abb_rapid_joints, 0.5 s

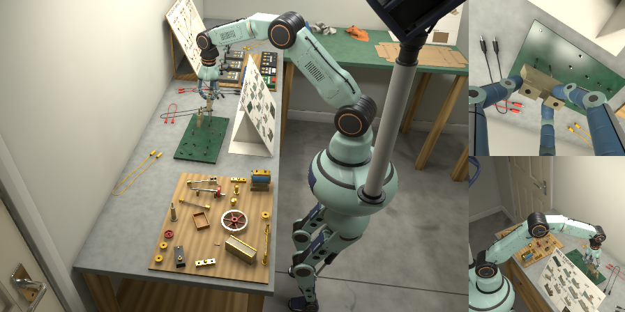R joints 26 41 70 3 65 -115, 553 -258 1033, 0 2 -100, 3 100 2, 34, tips 0 -43 146, 14 9 146, -13 9 146. Torso joints 314. Base. Camera 298 1094 1853, 8 -76 -65, -99 -12 3
MoveAbsJ [25.6,41.1,69.8,3.5,65.4,-115.0], vmax, fine, tool0;
g_MoveTo 34.3;
Set_thumb [0.0,-43.3,145.9];
Set_index [13.9,9.3,146.2];
Set_middle [-12.7,8.6,146.4];
Set_torso [313.7];
Set_base [0.0,0.0,0.0];

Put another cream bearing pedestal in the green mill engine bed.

MoveAbsJ [25.6,41.5,70.3,3.7,64.4,-115.3], vmax, fine, tool0;
g_MoveTo 18.9;
Set_thumb [0.0,-38.7,145.3];
Set_index [-0.3,5.8,139.1];
Set_middle [2.0,4.9,139.4];
Set_base [-0.1,0.1,0.0];
